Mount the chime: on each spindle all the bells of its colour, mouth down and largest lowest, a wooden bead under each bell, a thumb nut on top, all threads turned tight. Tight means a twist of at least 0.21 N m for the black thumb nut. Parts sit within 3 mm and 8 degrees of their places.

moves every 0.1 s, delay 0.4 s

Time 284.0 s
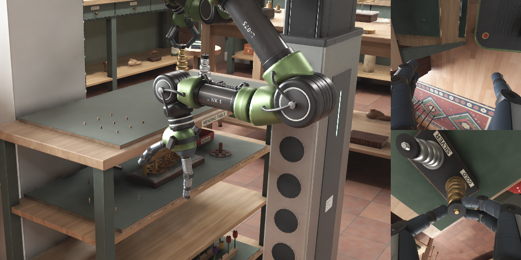C518 R490601821499600500412499453022t500479629i512518630m488518631e521556740 L484641593469592523574539445126t500575645i512426647m488426647e558574539

R500499499501425500500t500500499
R500498500502450500500t500501500i500499500m500498499
R501498500502495500500t500505498i500496499m500496498
R501498499501537500500t500508496i500494498m500493497
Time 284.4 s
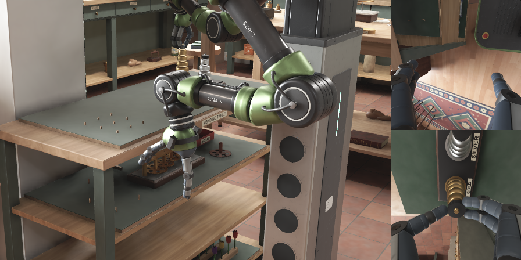C518 R490601821500600498473498404023t500479629i512518630m488519631e528569733 L485641593469592523574539445126t500575645i512426647m488426647e558574539

R501499499500562500500t500505498i500496498m500495498
R501498499501572500500i500497499m500496499
R502498499501575499500
R502498499501576499500
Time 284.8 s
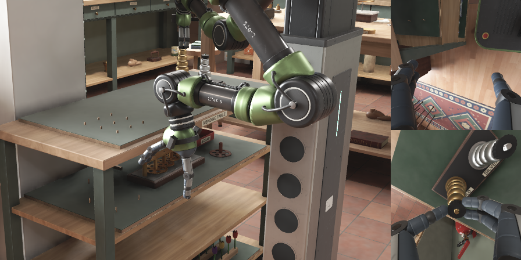C518 R490601821500600499498499400020t500480628i512517630m488518630e530572732 L485641593469592523574539445126t500575645i512426647m488426647e558574539

R502498499500575498500t500504499
R503498499501550498500t500502499i500499499m500498499
R502498499501505498500t500499500i500499500m500499500
R501498500500464499500i500501500m500501500
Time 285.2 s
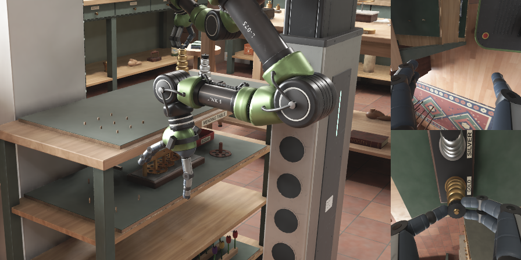C518 R490601820498600499426498433019t500481628i512517630m488518630e523561737 L484641593469592523574539445126t500575645i512426647m488426647e558574539

R501498500500438500500t500499500
R501498499500429500500
R501499499501426500500
R501499499501425500500
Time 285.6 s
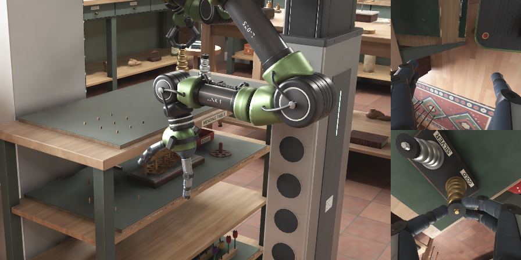C518 R490601821499600500412499453021t500479628i512518630m488518630e521556740 L484641593469592523574538445126t500575645i512426647m488426647e558574539

R500499499502425500500
R500498500502450500500t500501500i500499500m500498499
R501498500502495500500t500505499i500497499m500496499
R501498499501537500500t500508496i500494497m500493497
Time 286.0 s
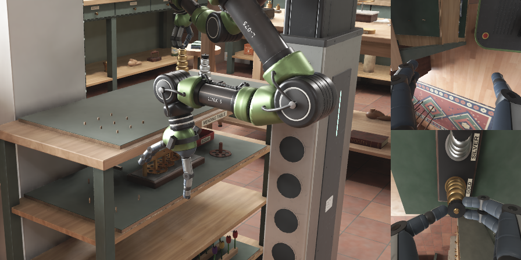C518 R490601820500600498473498404023t500479628i512519630m488519631e528569733 L485641593469592523574539445126t500575645i512426647m488426647e558574539

R501499499500562500500
R501498499501571500500t500506497i500495498
R502498499501575499500t500505498i500496499m500495498
R502498499501576499500t500504499
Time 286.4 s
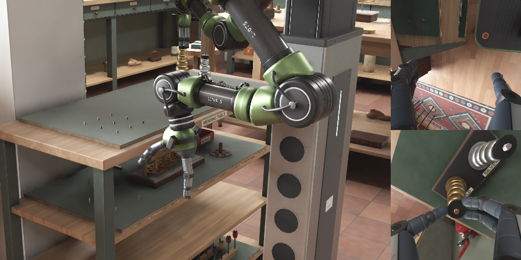C518 R490601821500600499498499400020t500481628i512517630m488518630e530572732 L485641593469592523574539445126t500575645i512426647m488426647e558574539

R502498499501576498500i500497500m500496499
R502497499501551498500t500502500i500498500m500498500
R502498500500506498500t500500499i500500499m500499500
R502498500500464499500t500499499i500501499m500501499
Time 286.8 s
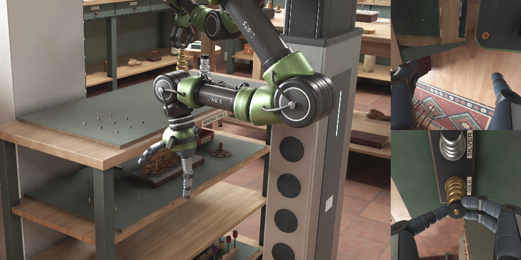C518 R490601820498600499426498433019t500481628i512517630m488517630e523561737 L484641593469592523574539445126t500575645i512426647m488426647e558574539

R501499500500438500500m500501499
R501498499500428500500
R501498499501425500500
R501498499501425500500i500499500
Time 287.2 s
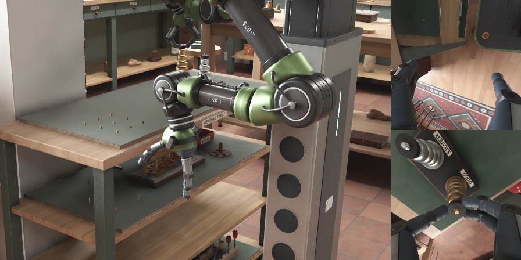C518 R490601821499600500411499454021t500480628i512518630m488518630e521555740 L484641593469592523574539445126t500575645i512426647m488426647e558574539

R500499499502425500500
R500499500502438500500t500501500
R500498500502460500500
hold
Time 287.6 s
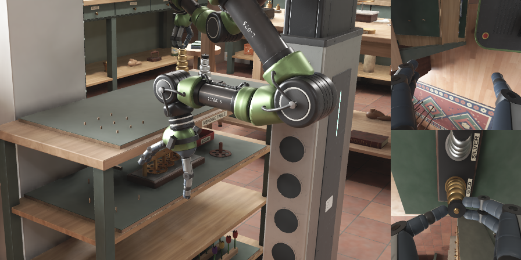C518 R490601821499600498473498404023t500479628i512519630m488519630e528569733 L485641593469592523574539445126t500575645i512426647m488426647e558574539

hold
hold
Ri500499499m500499500
R501499499500504501500t500499501i500499500
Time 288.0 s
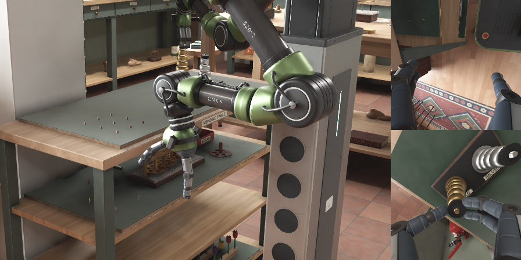C518 R490601821500600500527500404022t500480628i512519630m488519630e532573732 L485641593469592523574539445126t500575645i512426647m488426647e558574539

R501499499500523500500t500502500i500498500m500498500
R501499498500546500500t500504499i500496499m500497499
R501499498500564500500t500505498m500496499
R501499499500572500500t500505498i500496499m500495499
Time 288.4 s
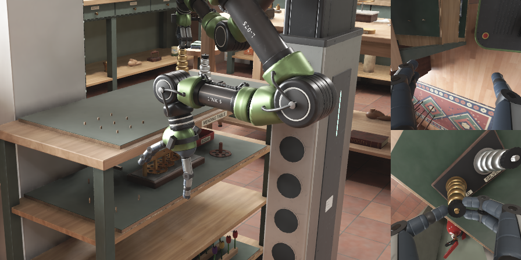C518 R490601821500600500528500404022t500479628i512519630m488519630e533573732 L484641593469592523574539445126t500575645i512426647m488426647e558574539

R502499499501574499500t500505498
R502499499501575499500t500505498
R502499499501575498500m500496498
R502498499501568498500t500503499i500498499m500497499
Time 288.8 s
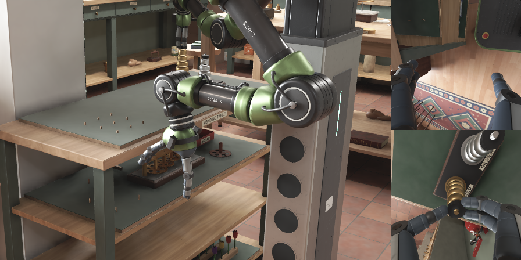C518 R490601821499600499470498405020t500480628i512516630m488518630e527569733 L484641593469592523574539445126t500575645i512426647m488426647e558574539

R502498500501529498500t500501500i500499500m500499500
R502499500501483499500t500499500i500501500m500501500
R501499500500448500500t500499500i500501500m500501500
R501499500500431500500
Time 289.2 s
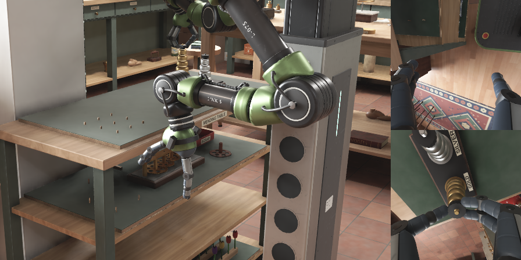C518 R490601820499600499409499458019t500481628i512516630m488518630e520554741 L484641593469592523574539445126t500575645i512426647m488426647e558574539

R501498500501426500500
R500498500501425500500
R500498499502425501500
R499498500502432501500m500499500
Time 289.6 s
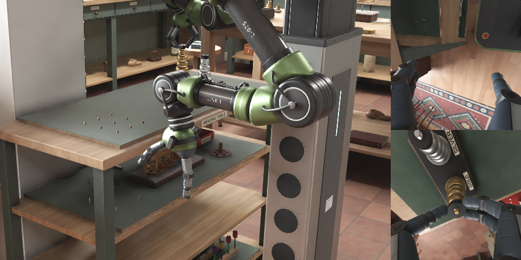C518 R490601820500600499428499430023t500479628i512518630m488519630e523561737 L484641593469592523574539445126t500575645i512426647m488426647e558574539

R500498500502472501500t500504499i500497499m500497499
R501498500501517500500t500507497i500494498m500494498
R501499499501552500500
R501498499501568500500t500504498
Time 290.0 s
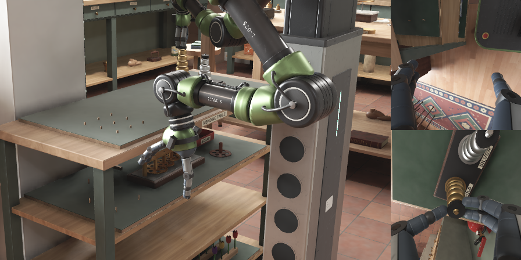C518 R490601820500600498503498400023t500479628i512518630m488519630e530572732 L484641593469592523574539445126t500575645i512426647m488426647e558574539

R501498499501573499500t500503499i500497499m500496499
R502498499501575499500m500497499
R502498499501576498500i500498499
R503498499501569498500t500502499m500498499
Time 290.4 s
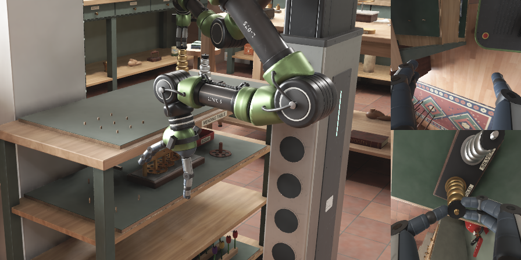C518 R490601821499600499470499405019t500481628i512516630m488518630e527569733 L484641593469592523574539445126t500575645i512426647m488426647e558575539

R502498500500530498500t500501500i500499500m500499500
R502498500500484499500t500499500i500501500m500501500
R501498500500449500500t500499500m500501500
R501499499500432500500
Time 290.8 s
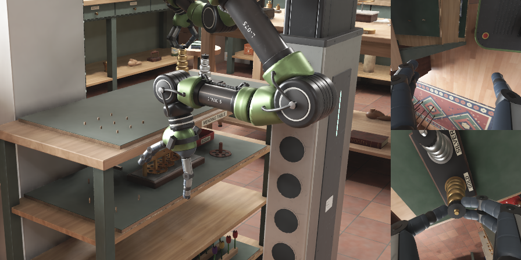C518 R490601820499600500410499457020t500480628i512517630m488518630e521555740 L484641593469592523574539445126t500575645i512426647m488426647e558574539

R501499499501427499500
R501499499502425499500
R500498499502425500500
R500498500502432500500t500499501
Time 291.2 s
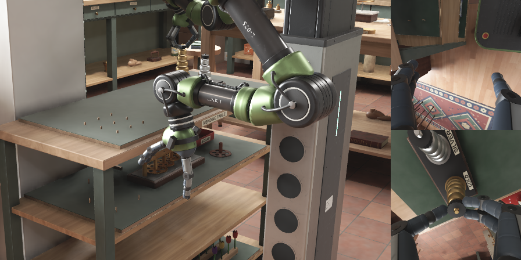C518 R490601821499600499428498430023t500479629i512519630m488519631e523561737 L484641593469592523574539445126t500575645i512426647m488426647e558574539

R501498500501472500500t500503499i500497499m500497499
R501498500501517500500t500507497i500495498m500495498
R501499499500552500500t500509496i500494497m500493497
R501498499501568500500t500506497i500495498
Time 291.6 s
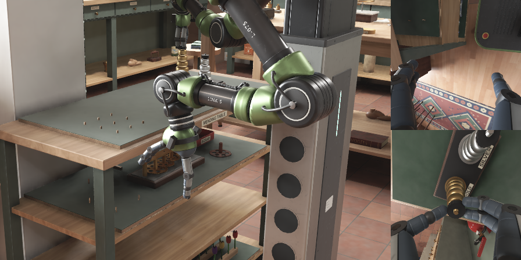C518 R490601821500600499503499400023t500478629i512518630m488519631e530572732 L484641593469592523574539445126t500575645i512426647m488426647e558574539

R502498499501574500500m500494498
R502498499501576499500t500504499i500497500m500496499
R502498499501576499500t500503499
R503498499501568498500t500502499i500498499m500497499
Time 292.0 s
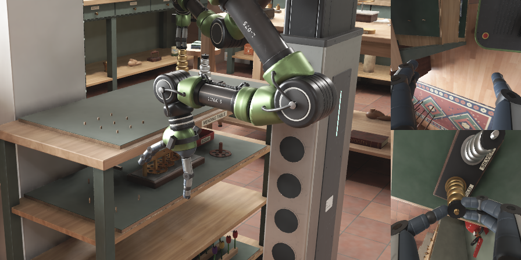C518 R490601821499600499470498405019t500481628i512516629m488518630e527569733 L484641593469592523574539445126t500575645i512426647m488426647e558575539

R502498499501528498500t500501499i500499499m500499499
R502498500500483498500t500499500i500500499m500501500
R501498500500448499500i500501500
R501498499500432500500
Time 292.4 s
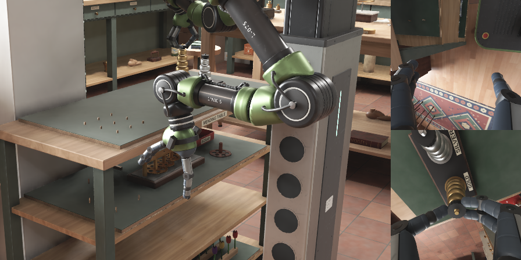C518 R490601820498600500409498458020t500480628i512517630m488518630e521555740 L484641593469592523574539445126t500575645i512426647m488426647e558574539

R501499499500427500500
R501499499501425500500i500499499
R500499499501425500500
R500498500502433500500t500499501i500500501
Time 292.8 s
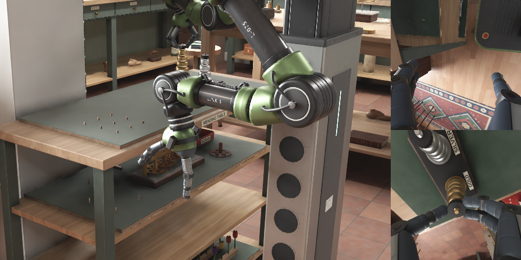C518 R490601821499600499429499430023t500479628i512519630m488519630e523561737 L484641593469592523574539445126t500575645i512426647m488426647e558574539

R500498500502472500500t500503499i500498500m500497499
R501498499501517500500t500507497i500495498m500495498
R501499499501552500500m500494497
R501498499500568500500i500496498m500495498
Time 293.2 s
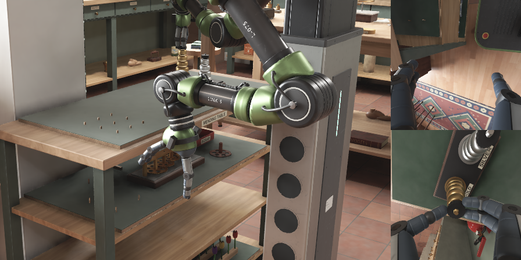C518 R490601821500600498503498400023t500479629i512518630m488519630e530572732 L484641593469592523574539445126t500575645i512426647m488426647e558574539

R502498499501574500500t500505498
R502498499501576499500i500497499
R502498499501576498500t500504499m500496499
R503497499501572498500t500503499i500498500
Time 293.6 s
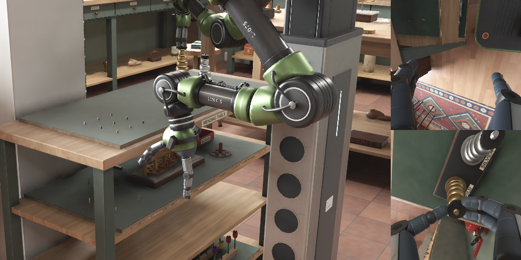C518 R490601821499600499470498405019t500481628i512517630m488517630e527569733 L484641593469592523574539445126t500575645i512426647m488426647e558575539

R503497499501552498500m500497499
Rt500502499
R503498499500512499500t500501500i500498499m500498499
hold
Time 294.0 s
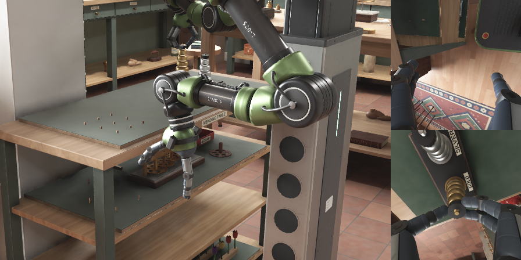C518 R490601820499600500409499459019t500481628i512517630m488518630e520554741 L484641593469592523574539445126t500575645i512426647m488426647e558574539

Ri500499499
Rt500501500
hold
R501499500500487501500i500499500m500499500
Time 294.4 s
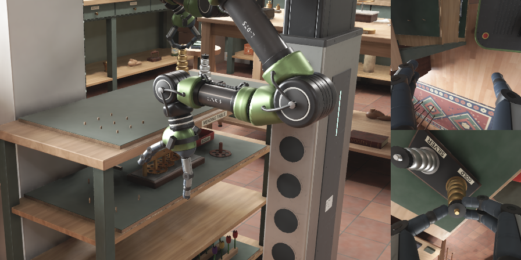C518 R490601820500600501401500483020t500480629i512518630m488518630e519547744 L484641593469592523574539445126t500575645i512426647m488426647e558574539

R501499500500464501500t500500499m500499500
R500499500500443501500t500498500i500501500m500501500
R501499500500431500500
R501499499500426499500
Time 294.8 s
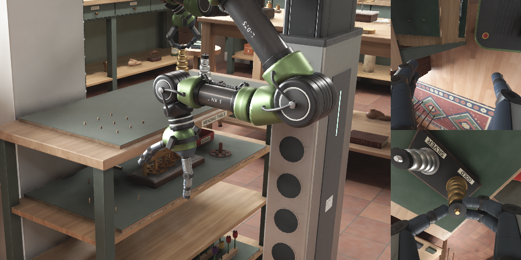C518 R490601820500600500402500481021t500481629i512519631m488519631e519547744 L484641593469592523574539445126t500575645i512426647m488426647e558574539

R501499499501425499500t500501500
R500499499501425500500t500501500
R500498499502425500500
R500498500502450501500i500499499m500498499
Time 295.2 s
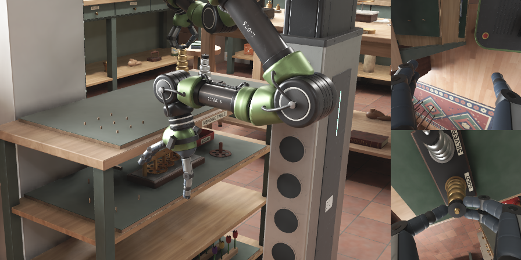C518 R490601821499600499436498423024t500479629i512520631m488520631e524563736 L484641593469592523574539445126t500575645i512426647m488426647e558574539

R501498500502495500500t500504498i500496498m500496498
R501499499501537500500t500508496i500494497m500493497
R501499498500562500500t500505497i500496499m500495498
R501498499501572500500t500504499i500498500m500496499
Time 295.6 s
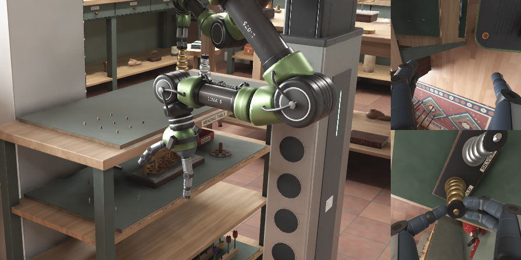C518 R490601821500600499510499400023t500479629i512519630m488520631e531572732 L485641593469592523574539445126t500575645i512426647m488426647e558574539

R502498499501575499500t500504499
R502498499501576499500t500505498i500497499m500495498
R502498499501576498500t500506497
R502498499501551498500t500503499i500498500m500497499
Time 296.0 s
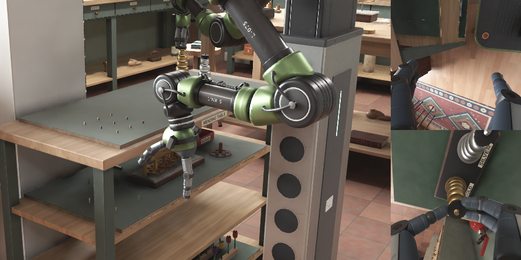C518 R490601821499600499460498408020t500481628i512517629m488518630e527568734 L484641593469592523574539445126t500575645i512426647m488426647e558575539

R502498500500506498500t500499500i500500501m500500501
R501498500500464499500t500498500i500501500m500502500
R501498500500439499500m500501500
R501499499501429499500
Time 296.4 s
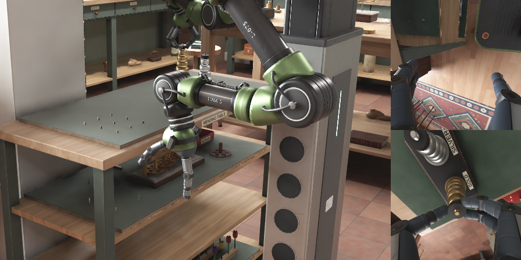C518 R490601820499600500407499463020t500481628i512517630m488518630e520553741 L484641593469592523574539445126t500575645i512426647m488426647e558574539

R501498499501426500500
R501498499501425500500
R500498499501425500500
R500499500502450500500m500499499
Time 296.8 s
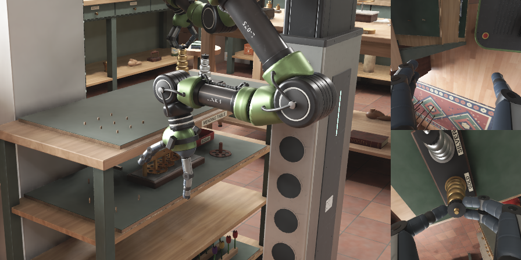C518 R490601821499600499436499423023t500479628i512519630m488520631e524563736 L484641593469592523574539445126t500575645i512426647m488426647e558574539

R501499500502495500500t500504498i500497499m500496498
R501499499501537500500t500508497i500495498m500494497
R501499499500562500500t500508497i500494498m500493498
R501498499500572500500
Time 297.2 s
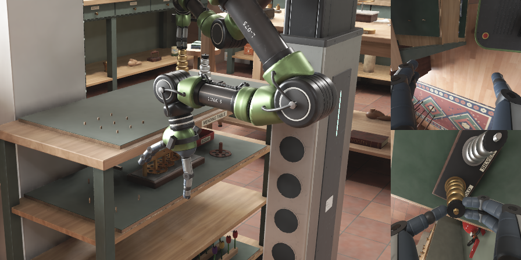C518 R490601821500600499510499401023t500479628i512519630m488519630e531572732 L485641593469592523574539445126t500575645i512426647m488426647e558574539

R502498499501575499500t500507497i500494498m500494498
R502498499501576499500
R502498499501576498500
R502498499501551498500t500503499i500497499m500497499
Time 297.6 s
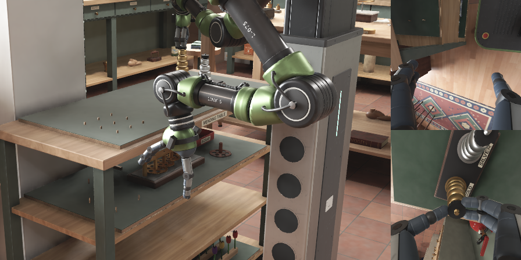C518 R490602821499600498460498408019t500481628i512517629m488518630e527568734 L484641593469592523574539445126t500575645i512426647m488426647e558575539

R502498500501506498500t500499500i500499500m500500501
R501498500500464499500t500499500i500501500m500501500
R501498500500439499500
R501498499500429499500
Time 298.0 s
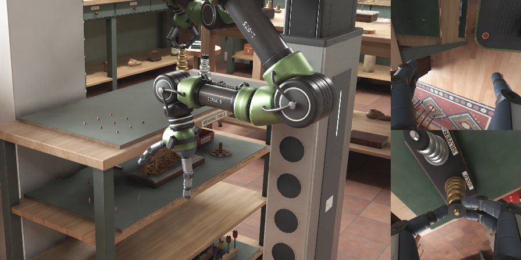C518 R490601820499600500407499463019t500481628i512517630m488518630e520553741 L484641593469592523574539445126t500575645i512426647m488426647e558574539

R501499499501426499500
R501499499501425500500
R500499499501425500500i500499499
R500498499502450500500i500498500m500498500
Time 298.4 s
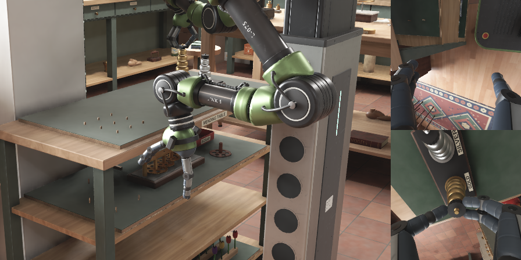C518 R490601821499600499436499423022t500479628i512519630m488519630e524563736 L484641593469592523574539445126t500575645i512426647m488426647e558574539

R501498500502495500500t500505498i500496499m500496498
R501498499501537500500t500508496i500494498m500493497
R501499499500562500500
R501498499501571500500t500507497i500495498m500493498
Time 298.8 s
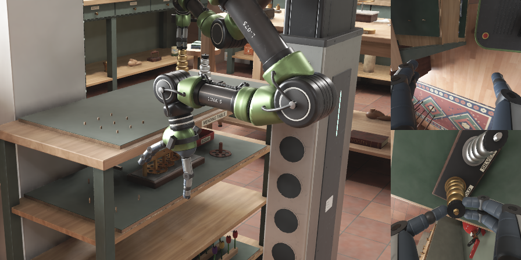C518 R490601821500600499510499400022t500479628i512518630m488519630e531572732 L485641593469592523574539445126t500575645i512426647m488426647e558574539

R502498499501575499500
R502498499501576499500
R502498500501576498500
R502497500501551498500t500503499i500497499m500497499
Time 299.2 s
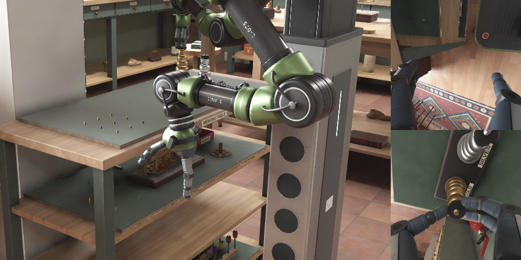C518 R490602821499600498460498408019t500481627i512516629m488518630e527568734 L484641593469592523574539445126t500575645i512426647m488426647e558575539

R502497500501506498500t500499500i500499500m500499500
R502498500500464499500t500499500i500501500m500501500
R501498500500439500500
R501498499500429500500
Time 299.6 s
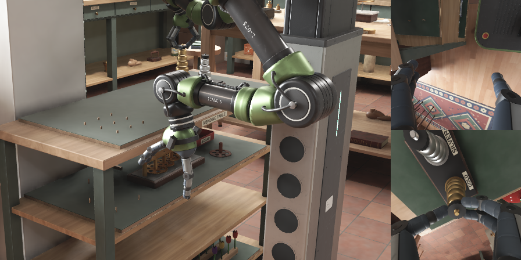C518 R490602820499600500407499463019t500481628i512517630m488517630e520553741 L484641593469592523574539445126t500575645i512426647m488426647e558574539

R501499499501426499500
R501499499502425500500i500499499
R500498499502425500500
R500498499502438500500t500501499i500499499
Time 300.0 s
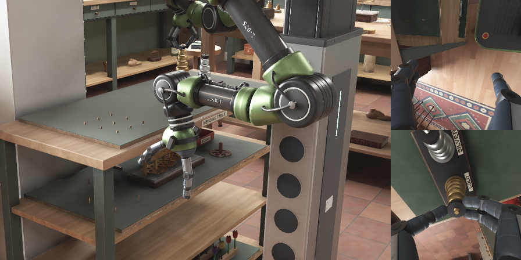C518 R490601821499600499436498423022t500479628i512519630m488518630e524563736 L484641593469592523574539445126t500575645i512426647m488426647e558574539

R500498500502460500500
hold
Ri500499500
hold
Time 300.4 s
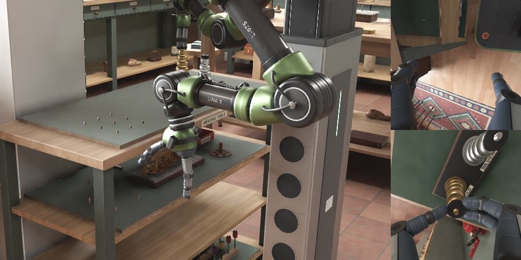C518 R490601821500600499512499401022t500479628i512518630m488519630e531572732 L485641593469592523574539445126t500575645i512426647m488426647e558574539

hold
R502499499500523500500t500499501i500500501
R502499499499547500500t500502500i500497500m500497499
R502499499500566500500t500506498i500495498m500494498
